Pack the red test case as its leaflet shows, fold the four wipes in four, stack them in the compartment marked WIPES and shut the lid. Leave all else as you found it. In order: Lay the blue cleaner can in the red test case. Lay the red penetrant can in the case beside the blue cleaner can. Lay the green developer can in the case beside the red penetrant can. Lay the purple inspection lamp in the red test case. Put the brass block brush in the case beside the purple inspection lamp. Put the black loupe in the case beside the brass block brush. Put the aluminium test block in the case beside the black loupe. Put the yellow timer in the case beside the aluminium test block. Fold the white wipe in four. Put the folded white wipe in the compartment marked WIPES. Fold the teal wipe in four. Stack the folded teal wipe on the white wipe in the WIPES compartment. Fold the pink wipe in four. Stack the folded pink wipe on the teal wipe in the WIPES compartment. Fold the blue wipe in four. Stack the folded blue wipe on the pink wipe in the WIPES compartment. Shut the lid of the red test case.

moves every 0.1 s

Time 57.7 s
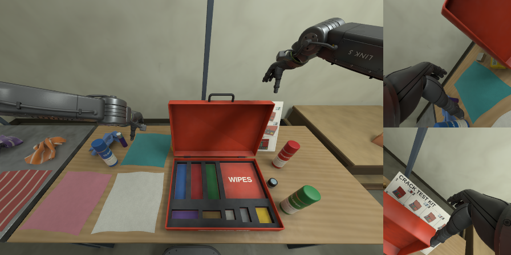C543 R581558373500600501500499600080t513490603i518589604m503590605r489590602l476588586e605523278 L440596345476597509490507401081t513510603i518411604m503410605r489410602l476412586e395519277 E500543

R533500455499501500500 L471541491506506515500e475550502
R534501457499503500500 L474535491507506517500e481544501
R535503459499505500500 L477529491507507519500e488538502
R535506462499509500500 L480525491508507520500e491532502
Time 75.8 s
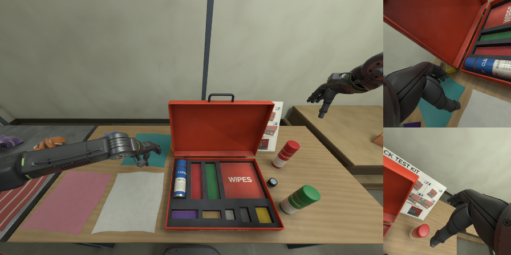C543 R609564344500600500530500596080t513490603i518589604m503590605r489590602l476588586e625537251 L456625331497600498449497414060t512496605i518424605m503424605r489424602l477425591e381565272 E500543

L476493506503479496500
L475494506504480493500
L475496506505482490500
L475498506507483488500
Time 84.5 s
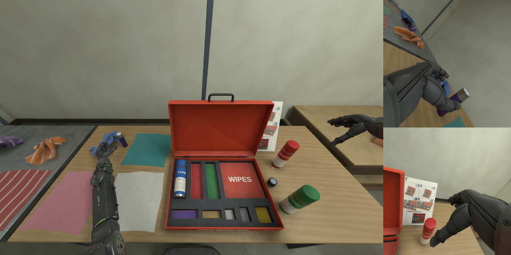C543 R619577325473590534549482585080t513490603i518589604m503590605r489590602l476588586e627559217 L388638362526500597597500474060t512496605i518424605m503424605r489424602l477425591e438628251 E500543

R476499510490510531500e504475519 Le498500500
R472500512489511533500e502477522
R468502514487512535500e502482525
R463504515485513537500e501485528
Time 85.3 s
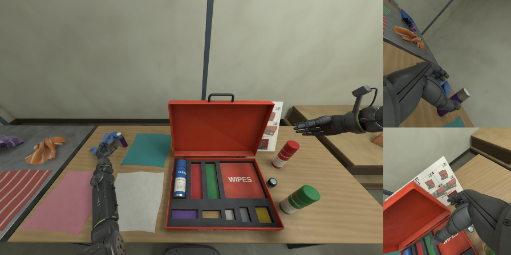C543 R594579335416548527554561559080t513490603i518589604m503590605r489590602l476588586e629549232 L388638361526500597597500474060t512496605i518424605m503424605r489424602l477425591e438629251 E500543

R466512512475519546500 Le499500500
R470513510473520547500
R476513509471521547500e498517518
R483513507470521547500e498515513
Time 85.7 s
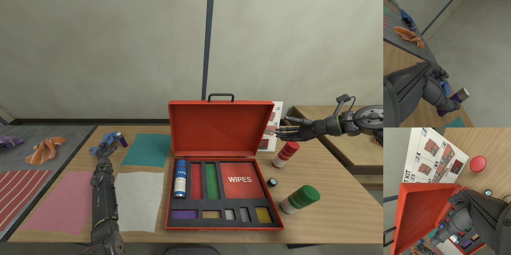C543 R584582339408509539520595525080t513490603i518589604m503590605r489590602l476588586e628554240 L388638361526500597597500474060t512496605i518424605m503424605r489424602l477425591e437628251 E500543

R492514504469522547500e498512508
R500515502468522546500e498533500 Le501499502
R509515500468523545500e497539495
R519517497467524546500e497541487
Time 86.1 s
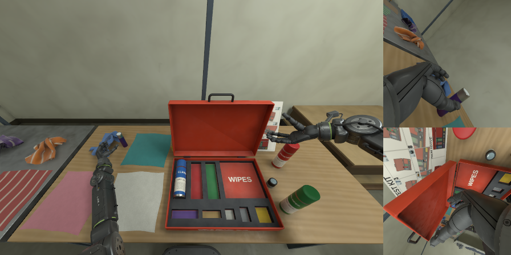C543 R582584342419486557479598495080t513490603i518589604m503590605r489590602l476588586e628559242 L388638361526500597597500474060t512496605i518424605m503424605r489424602l477425591e437629251 E500543

R533522493464528550500e497541479
R544522488463530551500e497535472
R547519485468527546500e497525471
R544515483474523539500e497517474
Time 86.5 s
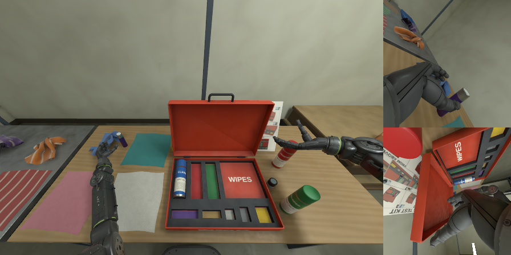C543 R596591340452478585428565476080t513490603i518589604m503590605r489590602l476588586e627570235 L388637361526500597597500474060t512496605i518424605m503424605r489424602l477425591e437629251 E500543

R543513483477521534500e497512474
R543511482480519531500e497509475
R542509481483517528500e497505476
R540507480485516525500e497503477
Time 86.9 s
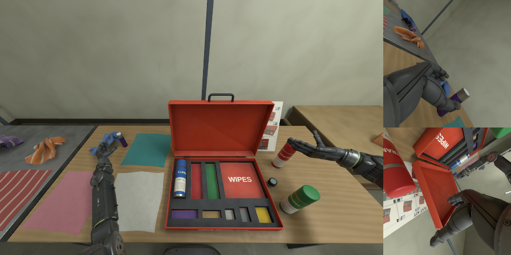C543 R612595335479487597406530483080t513490603i518589604m503590605r489590602l476588586e626573227 L388638361526500597597500474060t512496605i518424605m503424605r489424602l477425591e437628251 E500543

R537505480488514522500e497500478
R533503481490513519500e498498482
R529502483492511516500e498497484
R524500485493509512500e499497488
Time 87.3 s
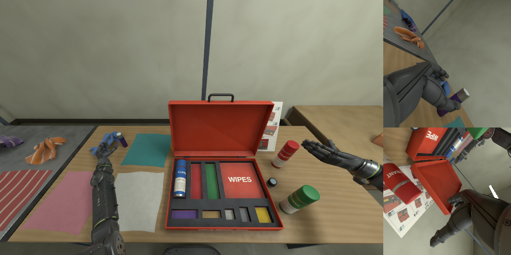C543 R623597329494496600400508495080t513490603i518589604m503590605r489590602l476588586e625573221 L388638362526500597597500474060t512496605i518424605m503424605r489424602l477425591e437628251 E500543

R518500488495507509500e499498490
R512499491497505506500e499498492
R507499495498503504500
hold
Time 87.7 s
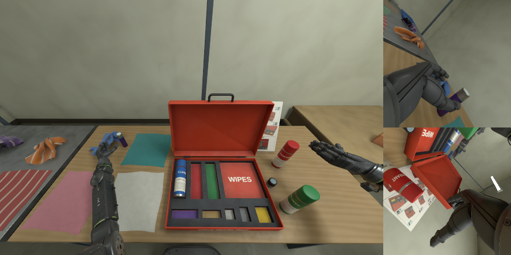C543 R628597327500500600400500500080t513490603i518589604m503590605r489590602l476588586e625572218 L388638362526500597597500474060t512496605i518424605m503424605r489424602l477425591e437628251 E500543

hold
hold
hold
R496506499e498507500
R493514500e497513502
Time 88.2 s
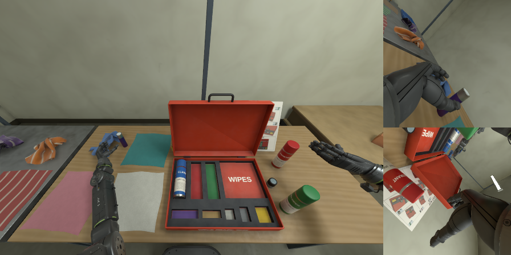C543 R628598327500501600400500500080t513490603i518589604m503590605r489590602l476588586e625573218 L388638362526500597597500474060t512496605i518424605m503424605r489424602l477425591e437628251 E500543

R489525501501500500500
R487534502
R485540503
R484544503
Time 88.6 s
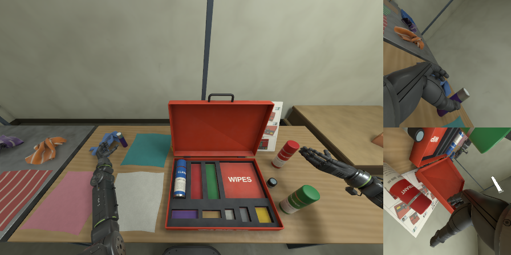C543 R624609328500499600400500500080t513490603i518589604m503590605r489590602l476588586e623579219 L388638362526500597597500474060t512496605i518424605m503424605r489424602l477425591e437628251 E500543

R484547504
R486548505
R488547508
R490544509
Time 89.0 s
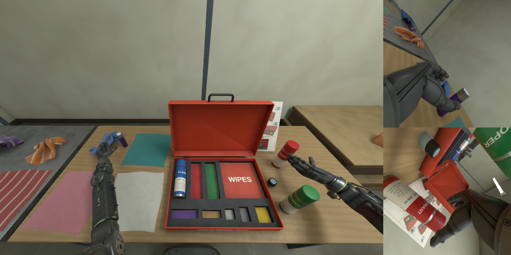C543 R620625330500499600400500500080t513490603i518589604m503590605r489590602l476588586e620588224 L388638362526500597597500474060t512496605i518424605m503424605r489424602l477425591e437628251 E500543

R493537509
R494528507
R496517504
hold
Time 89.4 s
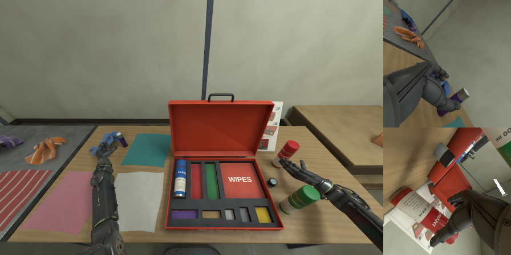C543 R618634332500499600400500500080t513490603i518589604m503590605r489590602l476588586e617595229 L388638361526500597597500474060t512496605i518424605m503424605r489424602l477425591e437628251 E500543

hold
hold
hold
R500501502t500502501i500498501m500497500r500497500l500498501
R500503506t500505501i500495501m500495500r500495500l500497502
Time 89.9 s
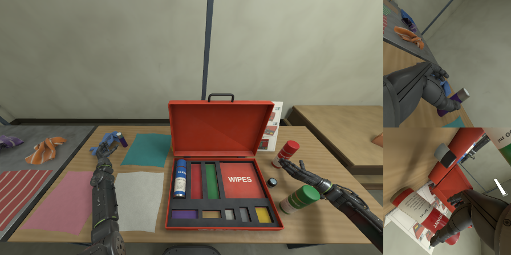C543 R618635333500500600400500500080t513491604i518588605m503588605r490588602l476587586e616596230 L388638362526500597597500474060t512496605i518424605m503424605r489424602l477425591e437628251 E500543

R500505512t500504501m500495500r500495500
R500506516t500505500i500495500m500495500r500495500
R500505519t500502500i500499500m500499500r500496500l500496502
R499504519t500514502i500494501m500497500
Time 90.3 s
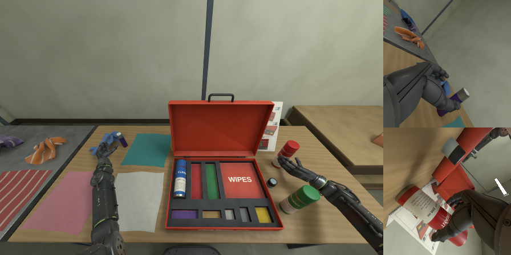C543 R619637337500500600400500500074t513496604i518582605m503583605r490582602l476584588e615598235 L388638362526500597597500474060t512496605i518424605m503424605r489424602l477425591e437628251 E500543

R499502517t500502500i500498500l500499500
R499501514t500511501i500494501m500497500l500499500
R499499509500500499500t501520499i500490501m500494500
Rt500495499i500502499m500499500l501498501
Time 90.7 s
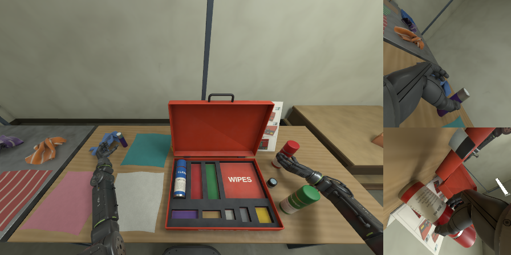C543 R618638343500500600400500500051t513512606i518574607m503578605r490581602l476581589e613600241 L388638361526500597597500474060t512496605i518424605m503424605r489424602l477425591e437628251 E500543

Rm500501500
Rt500484499i500507499
Rt500494499i500502500
Rt500499500l500501500
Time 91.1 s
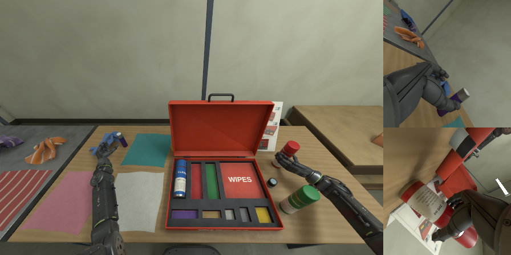C543 R618638343500500600400500500071t513497604i518581605m503580605r490581602l477580590e613600241 L388638361526500597597500474060t512496605i518424605m503424605r489424602l477425591e437628251 E500543

hold
Rl500501500
hold
Rt500501500i500498500m500498500r500498500l500498501
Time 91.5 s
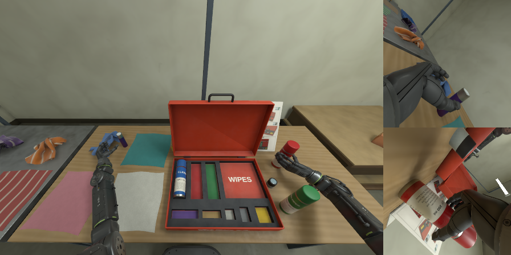C543 R618638343500500600400500500070t513498605i518580605m503580605r490581602l477581589e613600241 L388638361526500597597500474060t512496605i518424605m503424605r489424602l477425591e437628251 E500543

Rt500504500i500495500m500495500r500495500l500496502
Rm500495500r500495500l500496502
Rt500504500i500496500m500495500r500495500l500496502
Rt500504500i500495500m500495500r500495500l500495501
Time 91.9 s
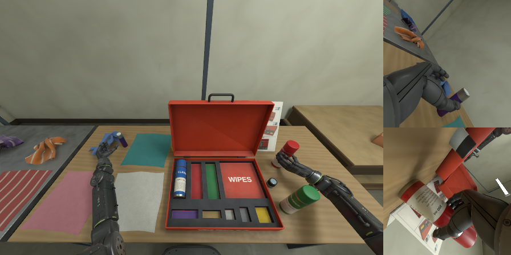C543 R618638343500500600400500500059t513502605i518575605m503574605r490575602l477576592e613600241 L388638361526500597597500474060t512496605i518424605m503424605r489424602l477425591e437628251 E500543

Rm500495500r500495500l500495500
Rt500504500i500495500m500495500r500495500l500495500
Rt500504500i500495500m500495500r500495500l500495500
Ri500495500m500501500r500495500l500495500
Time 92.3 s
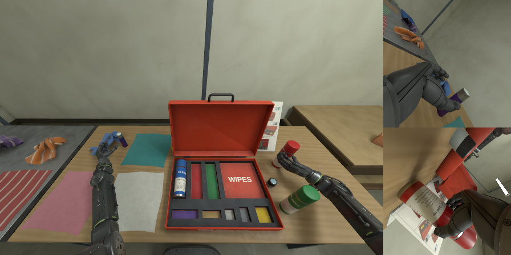C543 R618638343500500600400500500050t513506605i518570605m503569605r490570602l477569592e613600241 L388638361526500597597500474060t512496605i518424605m503424605r489424602l477425591e437628251 E500543

Rt500504500i500495500m500502500r500495500l500495500
Rt500511499i500495499m500496499r500495500l500498500
Rt501526496i500488499m500491499r500497500
Rt503538490i500481497m500488498r500495499
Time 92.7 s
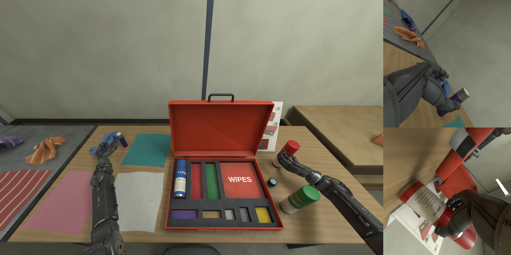C543 R618638343500500600400500500047t513508605i518568605m503568605r490567602l477565592e613600241 L388638361526500597597500474060t512496605i518424605m503424605r489424602l477425591e437628251 E500543

Ri499481496m500490498
Rt503538489i499478495m500487497l500497500
hold
Rl500497500
Rr501494499
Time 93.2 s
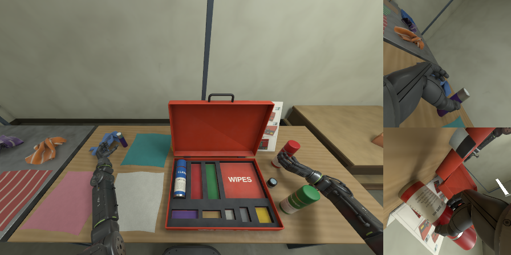C543 R618638343500500600400501500045t513509605i517567605m503567605r489567602l477563592e613600241 L388638361526500597597500474060t512496605i518424605m503424605r489424602l477425591e438628251 E500543

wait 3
R500500499
hold
hold
R500500499
hold
hold
Rt502538488l500498500e503496502
Re507489504
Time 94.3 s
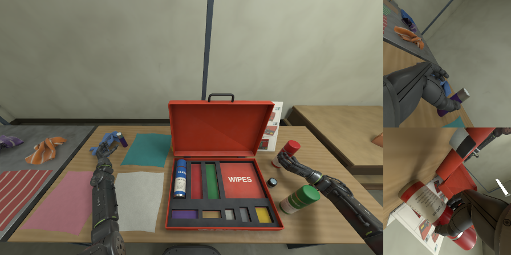C543 R619638343500500600400501500045t513509605i517567605m503567605r490567602l477563592e613600242 L388638362526500597597500474060t512496605i518424605m503424605r489424602l477425591e438628251 E500543

Re511483507
Re512480509
Re512479510
Re511478512
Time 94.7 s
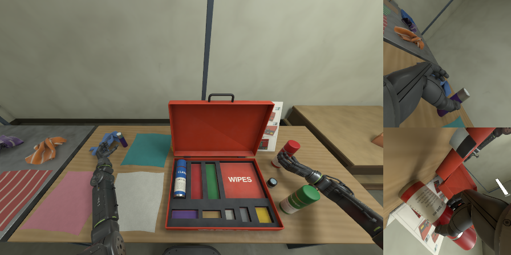C543 R618638343500499600400500500045t513509605i517567605m503567605r490567602l476563592e617594244 L388638362526500597597500474060t512496605i518424605m503424605r489424602l477425591e438628251 E500543

Re509480513
Re507482513
Re506483514
Re504485513
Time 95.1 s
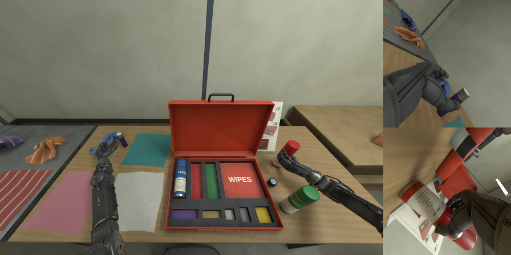C543 R618638343500499600400500500045t513509605i517567605m503567605r490567602l476563592e620588248 L388638362526500597597500474060t512496605i518424605m503424605r489424602l477425591e438628251 E500543

Re504485514
Re503486514
Re502487514
Re501488515
